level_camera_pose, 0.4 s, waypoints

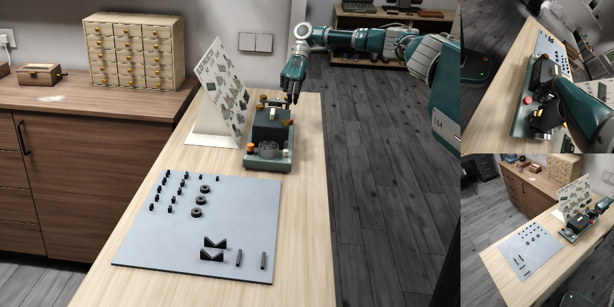R 239 568 1420, -2 100 1, -39 0 -92, 33, tips 15 22 125, 24 70 125, 6 70 125, -10 40 66, -22 39 59. Base. Camera 695, 1 49 87, 100 -2 0
R560642605498600501461500408033t500500500i500500500m500500500r500500500l500500500 B500500500

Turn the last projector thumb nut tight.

R555642613498600500461499408032t500502500r500500499
